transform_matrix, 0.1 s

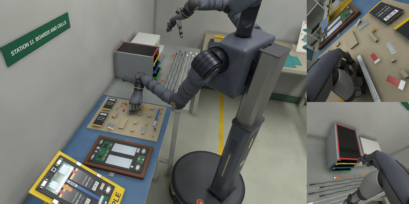R 504 -38 428, 0 0 -100, 100 0 0, 96, tips 15 -12 123, 21 106 124, 4 106 125, -13 107 122, -28 104 102. L 474 316 4, -2 3 -100, 56 -83 -4, 10, tips 17 -29 106, 18 -65 107, 6 -43 74, -10 -40 66, -21 -39 59. Base. Camera -428 1020 957, 57 -55 -61, -67 -74 5
right matrix: 0.000 1.000 0.000 0.504 1.000 0.000 0.000 -0.038 0.000 0.000 -1.000 0.428; gripper: 0.096; thumb: 0.015 -0.012 0.123; index: 0.021 0.106 0.124; middle: 0.004 0.106 0.125; ring: -0.013 0.107 0.122; little: -0.028 0.104 0.102
left matrix: 0.829 0.560 -0.021 0.474 0.560 -0.828 0.033 0.316 0.001 -0.039 -0.999 0.004; gripper: 0.010; thumb: 0.017 -0.029 0.106; index: 0.018 -0.065 0.107; middle: 0.006 -0.043 0.074; ring: -0.010 -0.040 0.066; little: -0.021 -0.039 0.059
base: 0.000 0.000 0.000

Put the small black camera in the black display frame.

left matrix: 0.828 0.560 -0.022 0.474 0.560 -0.828 0.032 0.316 0.000 -0.039 -0.999 0.004; gripper: 0.005; thumb: 0.017 -0.033 0.106; index: 0.018 -0.060 0.107
